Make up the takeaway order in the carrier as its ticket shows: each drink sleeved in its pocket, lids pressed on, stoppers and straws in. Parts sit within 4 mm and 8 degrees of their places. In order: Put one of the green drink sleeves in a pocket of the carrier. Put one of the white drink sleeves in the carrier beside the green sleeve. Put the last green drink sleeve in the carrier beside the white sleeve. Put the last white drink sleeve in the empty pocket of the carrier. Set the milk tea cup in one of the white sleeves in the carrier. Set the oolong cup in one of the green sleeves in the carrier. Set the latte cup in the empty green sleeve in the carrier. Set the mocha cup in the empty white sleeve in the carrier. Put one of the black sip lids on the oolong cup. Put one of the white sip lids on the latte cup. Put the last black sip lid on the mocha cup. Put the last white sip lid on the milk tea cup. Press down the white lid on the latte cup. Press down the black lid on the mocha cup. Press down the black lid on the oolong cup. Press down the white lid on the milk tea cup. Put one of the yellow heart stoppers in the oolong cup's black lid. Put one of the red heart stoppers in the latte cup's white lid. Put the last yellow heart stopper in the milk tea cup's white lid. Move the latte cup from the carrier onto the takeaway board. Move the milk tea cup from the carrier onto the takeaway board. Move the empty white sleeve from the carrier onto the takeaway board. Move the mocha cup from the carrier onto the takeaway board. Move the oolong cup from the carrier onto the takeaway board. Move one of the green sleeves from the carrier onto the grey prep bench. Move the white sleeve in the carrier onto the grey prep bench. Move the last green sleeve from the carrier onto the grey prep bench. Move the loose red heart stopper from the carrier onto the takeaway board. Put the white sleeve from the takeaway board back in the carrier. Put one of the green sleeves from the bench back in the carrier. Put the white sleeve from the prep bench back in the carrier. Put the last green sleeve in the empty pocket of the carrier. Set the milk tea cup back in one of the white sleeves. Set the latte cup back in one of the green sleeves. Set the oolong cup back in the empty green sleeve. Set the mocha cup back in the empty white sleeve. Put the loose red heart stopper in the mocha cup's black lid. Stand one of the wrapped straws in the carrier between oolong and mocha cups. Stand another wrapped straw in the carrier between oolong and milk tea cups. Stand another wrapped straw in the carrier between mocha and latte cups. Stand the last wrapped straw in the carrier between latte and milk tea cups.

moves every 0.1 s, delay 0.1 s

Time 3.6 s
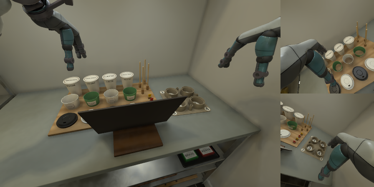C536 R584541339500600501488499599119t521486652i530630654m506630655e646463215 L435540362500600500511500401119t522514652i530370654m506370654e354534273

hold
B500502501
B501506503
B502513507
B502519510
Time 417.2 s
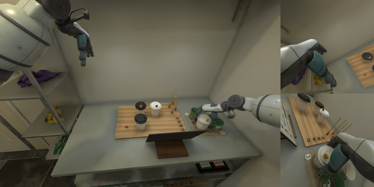C536 R619661390503600502430501572083t522505653i534610654m509607655e663557274 L432548394500600500511500401119t522514652i530370654m506370654e367559301

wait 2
R500500499t500505500i500497500m500497499
Rt501500500i500499500m500499500
R500499500t500499500i500501500m500501500
R500499500i500501500
Rt499500500i500501500m500502500
Rt500499500i500501500
Rt500495500i500505500m500506500
Rt500492500i500509500m500510500
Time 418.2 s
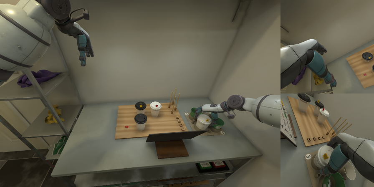C536 R619661390503600502430501572087t522503653i534612654m509609654e663558274 L432548394500600500511500401119t522514652i530370654m506370654e367559301

Rt500491500i500511500m500512500
Ri500507500m500509500
Rt500498500
hold
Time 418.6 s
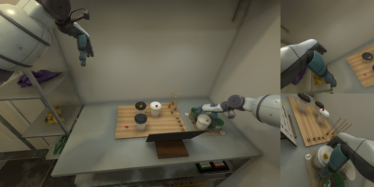C536 R619661390503600502430501572109t522493653i534623654m509621655e663558274 L432548394500600500511500401119t522514652i530370654m506370654e367559301

Ri500499500
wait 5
R500494500
R500485500
R500474500
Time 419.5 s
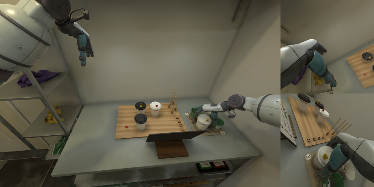C536 R619659389503600502430501572109t522493653i534623654m509623655e663557273 L432548394500600500511500401119t522514652i530370654m506370654e367559301

R499466500
R494468502e502489497
R485476507
R472486512
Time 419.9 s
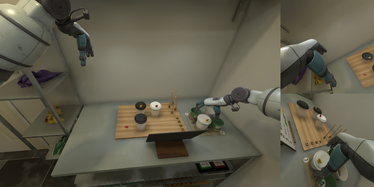C536 R618647390503600502430501572109t522493653i534623654m509623655e665554271 L432548394500600500511500401119t522514652i530370654m506370654e367559301

R460495516
R453498520
R450499521500501501500
R451500520e483500532
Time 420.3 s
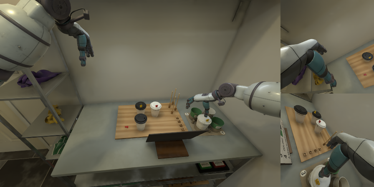C536 R600643397503600501431501572109t522493653i534623654m509623655e661553279 L432548394500600500511500401119t522514652i530370654m506370654e367559301

R451501519e481498533
R451501519e479500533
R451500520e477501533
R451501520500500501500e475501533
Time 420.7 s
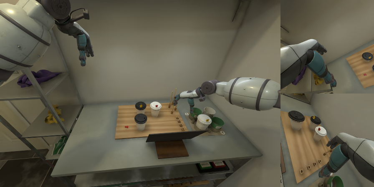C536 R578644406502600501431501572109t522493653i534623654m509623655e652553294 L432548394500600500511500401119t522514652i530370654m506370654e367559301

R451502520e474501532
R452501519e472501532
R452501519e471501531
R452500520501501500500e469501530
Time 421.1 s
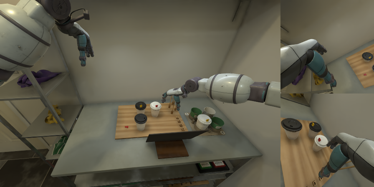C536 R556644415501600501431501572109t522493653i534623654m509623655e641554308 L432548394500600500511500401119t522514652i530370654m506370654e367559301

R452501519e467502529
R457502518e470503525
R465506514500500501500e474505520
R477511508
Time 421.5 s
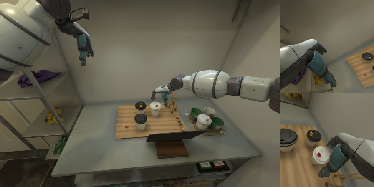C536 R537645423501600500432500573109t522493653i534623654m509623655e627555321 L432548394500600500511500401119t522514652i530370654m506370654e367559301

R490510505
R498510501
R501506500
hold
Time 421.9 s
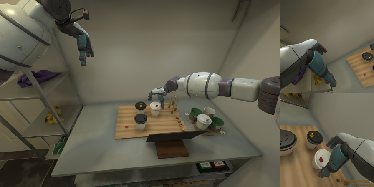C536 R532650424500600500432500573109t522493653i534623654m509623655e621558325 L432548394500600500511500401119t522514652i530370654m506370654e367559301

hold
hold
hold
hold
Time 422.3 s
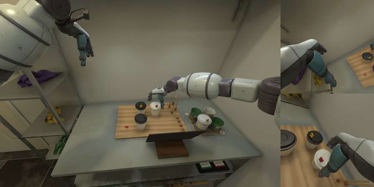C536 R532650425500600501432500573109t522493653i534623654m509623655e621558325 L432548394500600500511500401119t522514652i530370654m506370654e367559301

R500512498t500502500i500498500
R500524498t500507501i500496501m500498500
R499524498t500502500i500498500m500499500
R499514501t500503500i500498500m500498500e496503502
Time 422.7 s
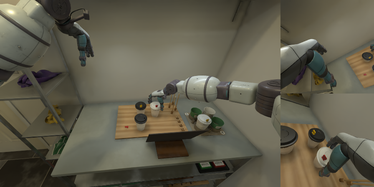C536 R532656424500600500432500573104t522497653i534620655m509622655e620561325 L432548394500600500511500401119t522514652i530370654m506370654e367559301

R500506501t500499500i500501500m500498500e497499502
Ri500501500
hold
hold
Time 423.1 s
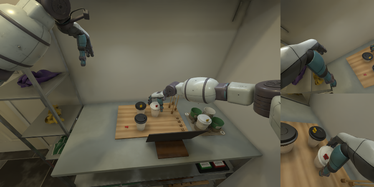C536 R532659424500600500432500573103t522497653i534620655m509620655e619562325 L432548394500600500511500401119t522514652i530370654m506370654e367559301

Rt500501500i500498500m500498500
Rt500505500i500495500m500495500
Rt500508500i500492500m500492500
Rt500510500i500490500m500490500
